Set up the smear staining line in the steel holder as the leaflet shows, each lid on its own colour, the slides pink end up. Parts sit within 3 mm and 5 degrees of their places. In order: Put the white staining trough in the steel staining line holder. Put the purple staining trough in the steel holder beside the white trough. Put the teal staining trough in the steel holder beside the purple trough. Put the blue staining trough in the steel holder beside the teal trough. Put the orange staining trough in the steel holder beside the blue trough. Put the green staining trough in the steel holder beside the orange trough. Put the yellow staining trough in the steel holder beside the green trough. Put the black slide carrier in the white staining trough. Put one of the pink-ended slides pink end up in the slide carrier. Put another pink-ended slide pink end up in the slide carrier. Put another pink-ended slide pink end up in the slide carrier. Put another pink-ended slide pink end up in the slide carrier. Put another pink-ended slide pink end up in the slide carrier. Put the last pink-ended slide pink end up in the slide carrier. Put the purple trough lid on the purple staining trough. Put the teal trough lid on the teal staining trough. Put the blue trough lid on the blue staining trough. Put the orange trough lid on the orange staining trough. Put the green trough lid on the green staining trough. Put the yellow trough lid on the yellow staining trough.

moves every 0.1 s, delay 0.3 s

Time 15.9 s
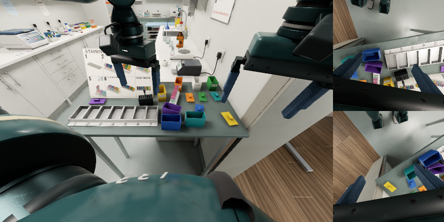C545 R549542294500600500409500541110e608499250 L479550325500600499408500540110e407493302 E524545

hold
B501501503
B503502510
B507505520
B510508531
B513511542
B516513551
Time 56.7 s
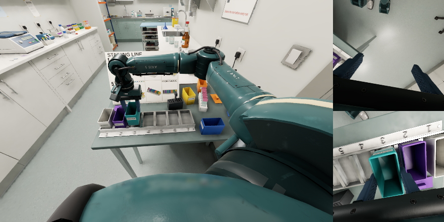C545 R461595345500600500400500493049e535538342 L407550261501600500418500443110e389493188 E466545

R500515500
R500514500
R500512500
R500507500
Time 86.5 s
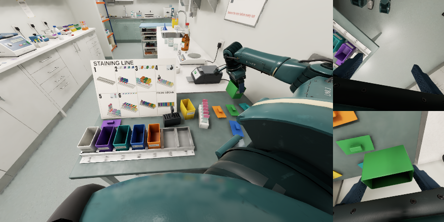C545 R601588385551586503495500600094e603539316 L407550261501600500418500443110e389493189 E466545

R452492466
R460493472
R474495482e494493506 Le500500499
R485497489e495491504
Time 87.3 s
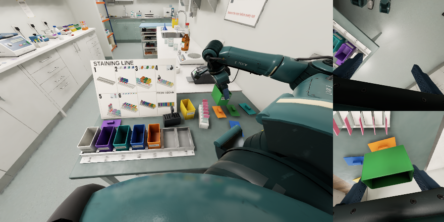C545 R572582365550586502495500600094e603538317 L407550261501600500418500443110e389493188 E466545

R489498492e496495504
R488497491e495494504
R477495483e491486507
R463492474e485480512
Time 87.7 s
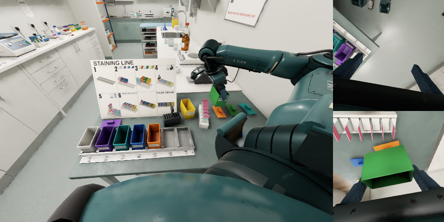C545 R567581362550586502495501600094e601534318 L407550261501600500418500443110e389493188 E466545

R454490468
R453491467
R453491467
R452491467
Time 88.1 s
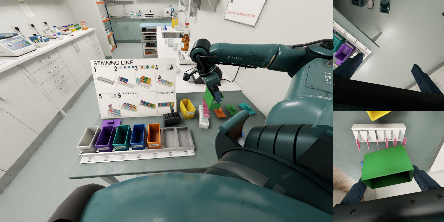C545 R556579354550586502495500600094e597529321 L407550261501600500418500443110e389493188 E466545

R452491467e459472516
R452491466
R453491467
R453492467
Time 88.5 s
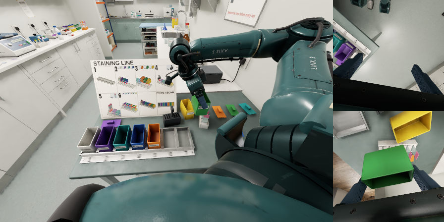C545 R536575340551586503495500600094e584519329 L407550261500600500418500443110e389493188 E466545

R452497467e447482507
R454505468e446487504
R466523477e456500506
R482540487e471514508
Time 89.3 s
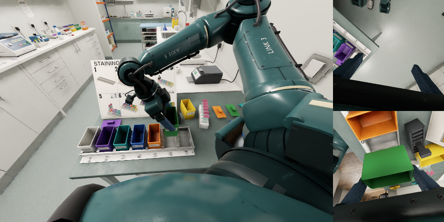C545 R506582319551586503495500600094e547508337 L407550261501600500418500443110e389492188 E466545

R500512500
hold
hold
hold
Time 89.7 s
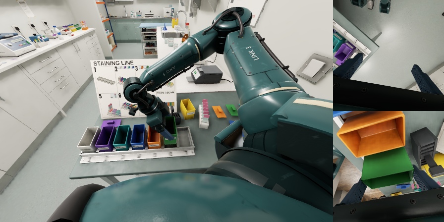C545 R506594319550586503495500600094e542515339 L407550261501600500418500443110e389493188 E466545

R500502498
R500504497500499501500
R500508497
R500511499
R500513500
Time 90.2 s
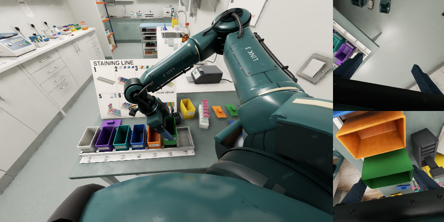C545 R506595319550586503495500600094e542515339 L407550261501600500418500443110e389493188 E466545

R500514500
R500513500
R500511500
R500506500
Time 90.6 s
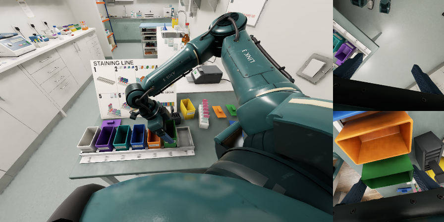C545 R506599318550587503494500600094e541518340 L407550261501600500418500443110e389493188 E466545

hold
R500501500
hold
R500501500500500500515
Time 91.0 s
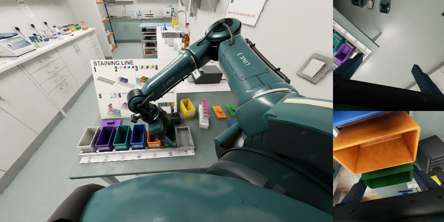C545 R506603318550587503494500600094e540520340 L407550261501600500418500443110e389493188 E466545

hold
hold
hold
R500497500
R500486500
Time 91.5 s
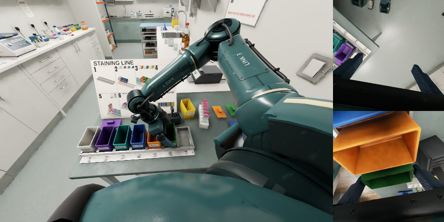C545 R506604318550587503494500600108e540520340 L407550261501600500418500443110e389493188 E466545

R501473501500501500500
R506464504501505502500
R512465507502510503500e533481494
R518475511504514505500e538487493
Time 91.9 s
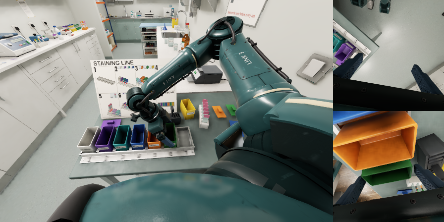C545 R506600318550587503494500600109e541519340 L407550261501600500418500443110e389493188 E466545

R521488513504516505500
R522496513503518505500
R522499513503518505500
R521501513503518504500
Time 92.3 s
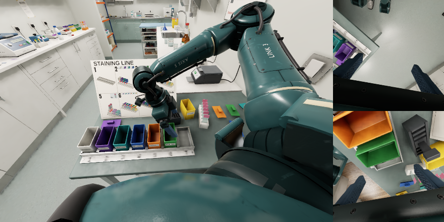C545 R511588322545589500509496599109e553513338 L407550261501600500418500443110e389493188 E466545

R522502513503518504500
R522502514503518504500
R521501513502517504500
R520502514501518503500
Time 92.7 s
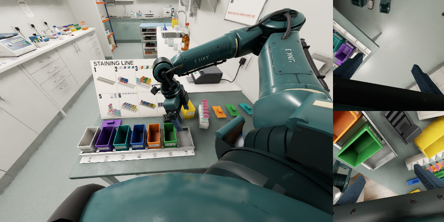C545 R520588327537592492535494593109e570516335 L407550261501600500418500443110e389493188 E466545

R519502515501518503500
R518502516501518503500
R516501516501519503500
R514501518500518502500
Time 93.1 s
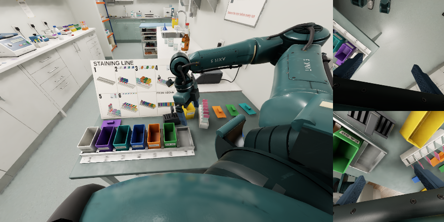C545 R529589332529595486559494581109e584522330 L407550261501600500418500443110e389493188 E466545

R511501520500518502500
R507502522499518502500
R503502525499519501500
R495502529499518501500
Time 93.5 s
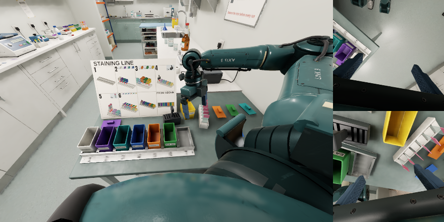C545 R536589339521596480578496563109e593527325 L407550261501600500418500443110e389493188 E466545

R489502531499517501500
R486503529499515501500
R487506526499512500500
R491509518499508500500
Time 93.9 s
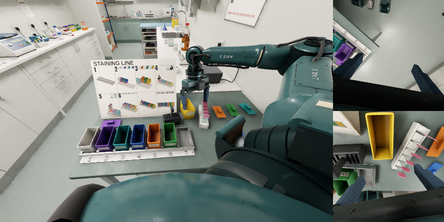C545 R536590350513596473592499540109e593528325 L407550261501600500418500443110e389493188 E466545

R494511511499505500500e492507506
R497508505
hold
hold
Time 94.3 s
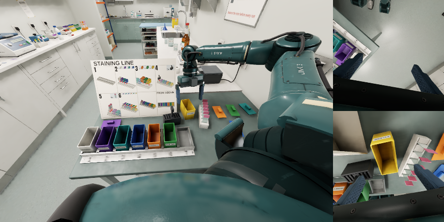C545 R531593359508595470597500525109e585526330 L407550261501600500418500443110e389493188 E466545

hold
hold
R501508502500501500460
R502515503500502500460
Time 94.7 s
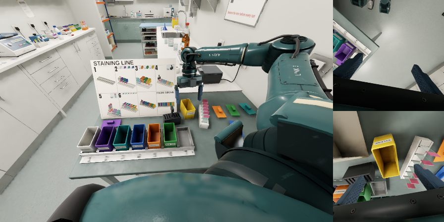C545 R531594360508595470597500524109e584528331 L407550261501600500418500443110e389493188 E466545

R502520503500502500460
R500520502
R500518500
R500514500
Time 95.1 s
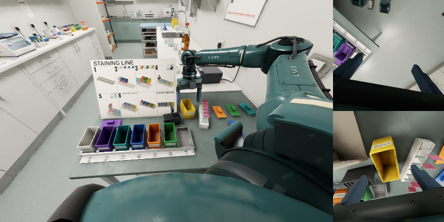C545 R531598361507595469598500522093e584529332 L407550261501600500418500443110e389493188 E466545

R500508500
hold
hold
hold
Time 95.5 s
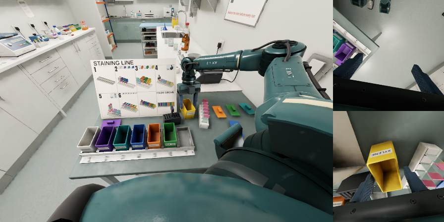C545 R531605361507595469598500522066e583531332 L407550261501600500418500443110e389493188 E466545

R500500500500500500478
hold
hold
hold
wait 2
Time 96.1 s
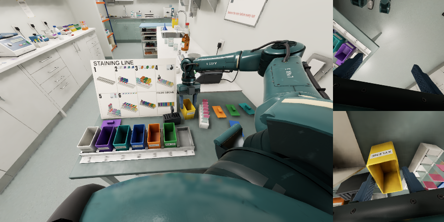C545 R531605361507595469598500522055e582531333 L407550261501600500418500443110e389493188 E466545

R500493499
R500480498
R501471490500501501500
R502469475500502500500
R504475461500504500500
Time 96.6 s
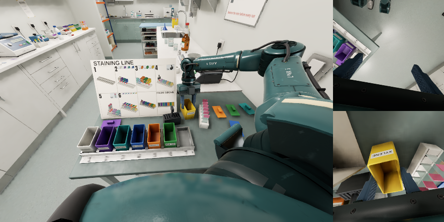C545 R531604361507595469598500522049e583531332 L407550261501600500418500443110e389493188 E466545

R504485452499505500500
R503493449499505500500
R501496447499505500500
R494497450499505500500
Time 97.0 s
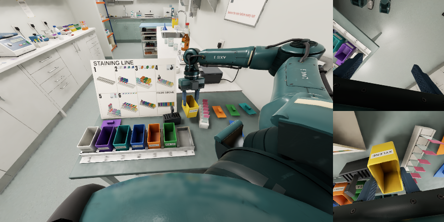C545 R532593352506595470598500519049e590530327 L407550261501600500418500443110e389493188 E466545

R486497455499505500500
R479499463499504500500e494493505
R476503473499504500500e487489511
R480507483e487490511
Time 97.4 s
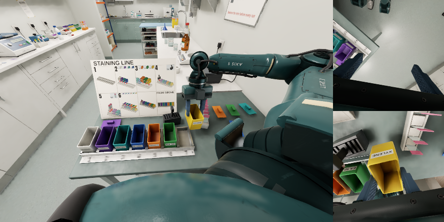C545 R532590331504595470599500512049e599534320 L407550261501600500418500443110e389493188 E466545

R488512491
R495511497
hold
hold
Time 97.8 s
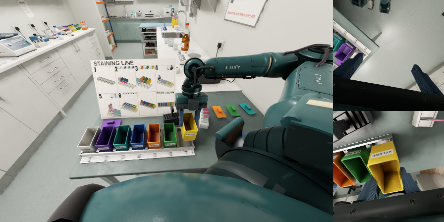C545 R523591319502595469600500507049e595531324 L407550261501600500418500443110e389493188 E466545

hold
R499506499
R499513498501501500500
R499517498
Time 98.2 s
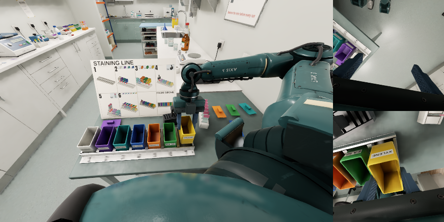C545 R522594319502595469600500507049e594531325 L407550261501600500418500443110e389493188 E466545

R500516499
R500515500
R500513500
R500508500
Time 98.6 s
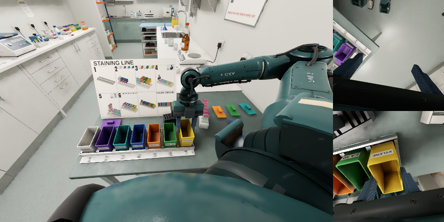C545 R521599318502595470600500506049e593531325 L407550261501600500418500443110e389493188 E466545

hold
hold
R500501501500500500510
R500501501500500500509
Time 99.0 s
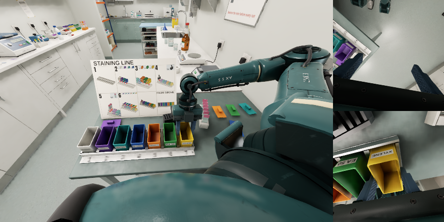C545 R522604318502595470600500506049e592533326 L407550261501600500418500443110e389493188 E466545

R500500500
hold
R500492500
R500478500
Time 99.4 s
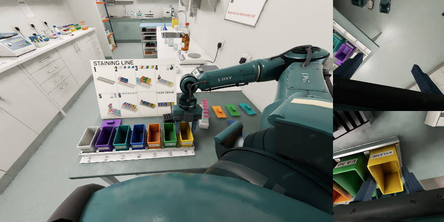C545 R522604318502595470600500506058e592533326 L407550261501600500418500443110e389493188 E466545

R499471502501496501500
R497474505502489503500
R495481508502484505500
R495487509503482505500
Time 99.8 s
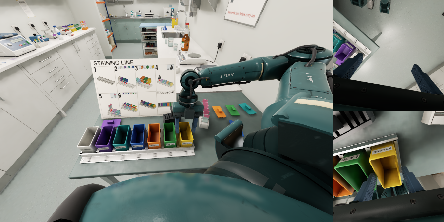C545 R522598318502595470600500506058e593532325 L407550261501600500418500443110e389493188 E466545

R495491510503482505500
R495493510503482505500
R495494510503482505500
R495495509503481505500
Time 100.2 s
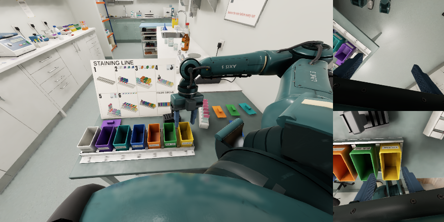C545 R520591321502597474596506528058e593530326 L407550261501600500418500443110e389493188 E466545

R495495509503481504500
R495496509503482504500
R495496509504482504500
R495496510504482504500
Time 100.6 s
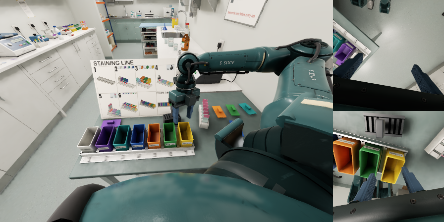C545 R518588325501598478584511553058e591529327 L407550261501600500418500443110e389493188 E466545

R495495510503482503500
R495496510503482503500
R495496509503481503500e496494502
R496496509503482503500
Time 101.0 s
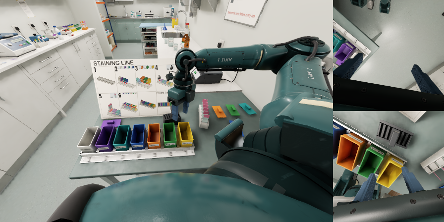C545 R516587329501599483567512573058e589528328 L407550261501600500418500443110e389493188 E466545

R495495509504482503500
R495496509504482502500
R495496510504481502500
R495496510503481502500
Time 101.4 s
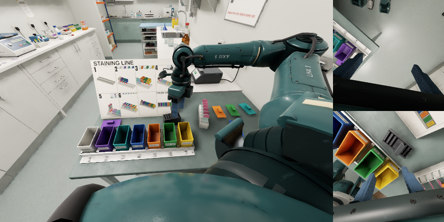C545 R514585333500599488545511589058e587527329 L407550261501600500418500443110e389493188 E466545

R495496510503481502500
R495497509503482501500
R495497509504482501500
R496498509504482501500
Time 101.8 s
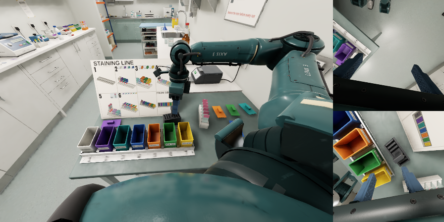C545 R512583337500600493518507598058e585526330 L407550261501600500418500443110e389493188 E466545

R496499508503484501500
R496501507502486500500e496497502
R497503506502489500500e498497501
R498506504502492500500e498499501
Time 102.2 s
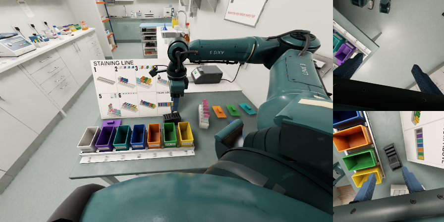C545 R510582341500600498492502600058e584525331 L407550261501600500418500443110e389493188 E466545

R499506502
hold
R500501501500500500500
hold
